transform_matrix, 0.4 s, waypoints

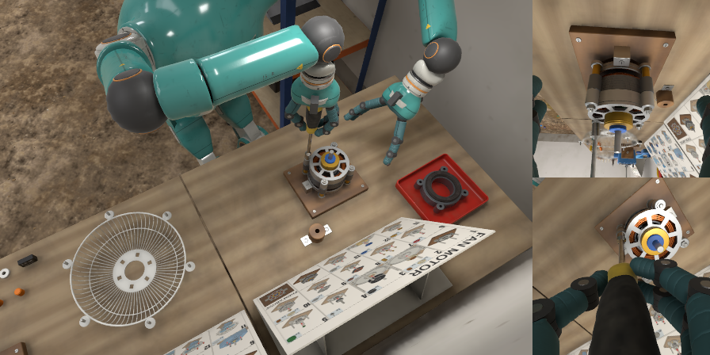R 457 -33 244, 0 0 -100, 76 65 0, 15, tips 0 -17 145, 12 15 145, -12 16 146. L 527 108 133, -13 -56 -82, 97 -24 1, 126, tips 0 75 146, 12 -74 147, -12 -74 147. Base. Camera 762 -419 930, -36 30 -88, 68 73 -3
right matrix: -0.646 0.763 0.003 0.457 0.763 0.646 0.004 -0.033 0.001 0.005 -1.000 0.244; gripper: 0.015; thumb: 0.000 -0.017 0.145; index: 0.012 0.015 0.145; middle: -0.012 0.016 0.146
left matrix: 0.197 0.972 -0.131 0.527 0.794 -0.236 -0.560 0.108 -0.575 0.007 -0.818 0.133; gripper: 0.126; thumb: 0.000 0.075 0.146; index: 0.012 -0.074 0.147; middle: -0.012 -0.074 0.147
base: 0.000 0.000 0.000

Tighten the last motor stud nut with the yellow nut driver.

right matrix: 0.255 0.967 0.001 0.451 0.967 -0.255 0.006 -0.035 0.006 0.000 -1.000 0.244; gripper: 0.001; thumb: 0.000 0.005 0.135; index: 0.012 -0.004 0.137; middle: -0.012 -0.002 0.138
left matrix: 0.201 0.971 -0.125 0.527 0.799 -0.237 -0.553 0.108 -0.567 0.011 -0.823 0.134; thumb: 0.000 0.076 0.146; index: 0.012 -0.073 0.146; middle: -0.012 -0.073 0.147
